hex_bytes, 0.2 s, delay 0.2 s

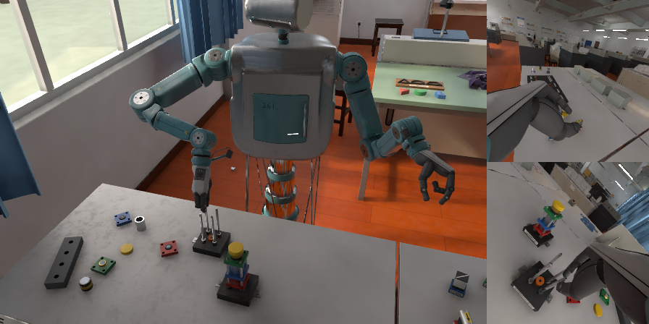R -156 819 984, 1 100 0, -19 0 -98, 5, tips 16 33 124, 16 62 125, 6 43 74. L 492 672 815, -32 62 -72, -91 0 41, 11, tips 15 -28 124, 15 -66 125, 6 -44 74. Base. Camera 1770, -2 55 84, 100 4 0

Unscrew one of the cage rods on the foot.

7FF7F87FB7F980D8C7FFE7FB81B8008007E7800800800800800800800800800800E04800800800800800800800800800800800800
